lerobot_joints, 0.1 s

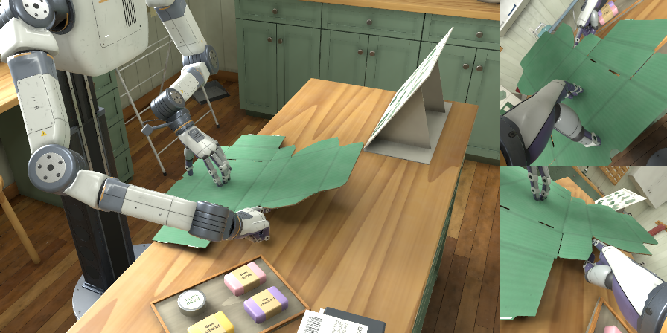R joints 32 29 -39 63 92 -62 -82, 555 -169 800, 4 20 -98, 19 96 20, 0, tips 26 84 87, 26 143 98, 6 40 64, -10 38 59, -21 38 55. L joints 9 26 -74 117 -24 -77 66, 326 11 816, 11 1 -99, -97 21 -11, 96, tips 16 10 123, 21 -106 124, 3 -108 124, -13 -107 122, -28 -103 103. Torso joints 802. Base. Camera 996 -985 1624, -39 74 -55, 89 45 -3
{"right_j1.pos": 31.6, "right_j2.pos": 29.4, "right_j3.pos": -39.2, "right_j4.pos": 62.7, "right_j5.pos": 91.7, "right_j6.pos": -61.8, "right_j7.pos": -81.8, "right_grip.pos": 0, "right_thumb_x.pos": 26.2, "right_thumb_y.pos": 83.8, "right_thumb_z.pos": 87.3, "right_index_x.pos": 25.9, "right_index_y.pos": 142.9, "right_index_z.pos": 98.0, "right_middle_x.pos": 5.7, "right_middle_y.pos": 40.4, "right_middle_z.pos": 63.9, "right_ring_x.pos": -10.1, "right_ring_y.pos": 37.5, "right_ring_z.pos": 58.6, "right_little_x.pos": -21.2, "right_little_y.pos": 37.8, "right_little_z.pos": 54.6, "left_j1.pos": 8.8, "left_j2.pos": 25.8, "left_j3.pos": -73.5, "left_j4.pos": 117.2, "left_j5.pos": -24.2, "left_j6.pos": -77.3, "left_j7.pos": 66.5, "left_grip.pos": 100, "left_thumb_x.pos": 16.0, "left_thumb_y.pos": 9.8, "left_thumb_z.pos": 123.0, "left_index_x.pos": 21.1, "left_index_y.pos": -105.8, "left_index_z.pos": 124.2, "left_middle_x.pos": 2.6, "left_middle_y.pos": -108.3, "left_middle_z.pos": 123.8, "left_ring_x.pos": -12.8, "left_ring_y.pos": -106.9, "left_ring_z.pos": 121.7, "left_little_x.pos": -27.6, "left_little_y.pos": -103.1, "left_little_z.pos": 102.9, "t1.pos": 801.6, "forward.pos": 0.0, "left.pos": 0.0, "turn_left.pos": 0.0}

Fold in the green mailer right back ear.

{"right_j1.pos": 31.3, "right_j2.pos": 30.4, "right_j3.pos": -39.6, "right_j4.pos": 65.5, "right_j5.pos": 91.6, "right_j6.pos": -62.8, "right_j7.pos": -80.8, "right_grip.pos": 0, "right_thumb_x.pos": 26.9, "right_thumb_y.pos": 84.0, "right_thumb_z.pos": 87.2, "right_index_x.pos": 28.9, "right_index_y.pos": 147.4, "right_index_z.pos": 90.9, "right_middle_x.pos": 5.7, "right_middle_y.pos": 40.2, "right_middle_z.pos": 64.3, "right_ring_x.pos": -10.3, "right_ring_y.pos": 37.4, "right_ring_z.pos": 58.7, "right_little_x.pos": -20.3, "right_little_y.pos": 37.6, "right_little_z.pos": 54.8, "left_j1.pos": 12.1, "left_j2.pos": 25.0, "left_j3.pos": -70.7, "left_j4.pos": 116.6, "left_j5.pos": -10.0, "left_j6.pos": -80.5, "left_j7.pos": 62.3, "left_grip.pos": 100, "left_thumb_x.pos": 15.3, "left_thumb_y.pos": 11.7, "left_thumb_z.pos": 123.4, "left_index_x.pos": 21.1, "left_index_y.pos": -105.8, "left_index_z.pos": 124.2, "left_middle_x.pos": 5.6, "left_middle_y.pos": -102.4, "left_middle_z.pos": 126.9, "left_ring_x.pos": -13.0, "left_ring_y.pos": -106.9, "left_ring_z.pos": 121.5, "left_little_x.pos": -27.9, "left_little_y.pos": -104.2, "left_little_z.pos": 102.4, "t1.pos": 800.8, "forward.pos": 0.0, "left.pos": -0.2, "turn_left.pos": 0.0}
